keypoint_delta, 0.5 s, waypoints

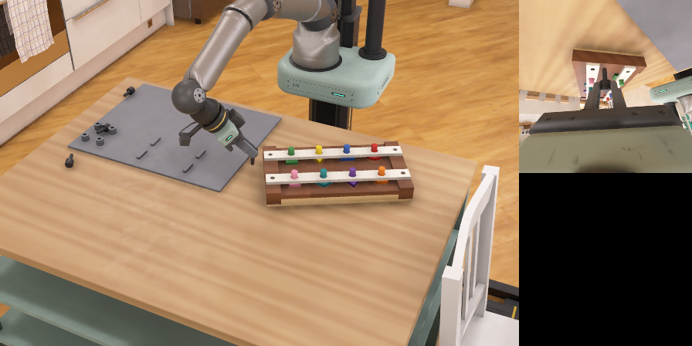R -36 969 1382, 60 78 19, -31 0 95, 19. Camera 1098, -1 60 80, 100 1 0

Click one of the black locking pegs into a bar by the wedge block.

R537528477509486522521486486
